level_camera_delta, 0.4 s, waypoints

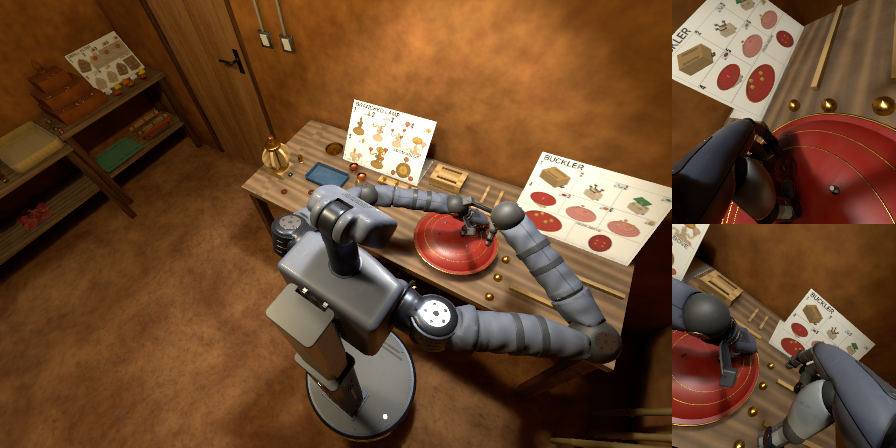R 386 853 564, 0 100 0, 61 1 79, 61, tips 15 -5 124, 15 98 126, 6 44 75, -10 40 66, -21 39 59. L 406 1089 710, 0 100 0, -98 0 -19, 20, tips 17 -22 107, 17 -70 108, 6 -44 65, -10 -42 58, -22 -41 52. Base. Camera 1165, -10 80 59, 99 12 0

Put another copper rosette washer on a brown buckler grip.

R500500500500500500501t500500500i500500500m500500500r500500501l501500499 L500500500500500500509t499506500i499493500m500501508r500501506l501503504 B500500500
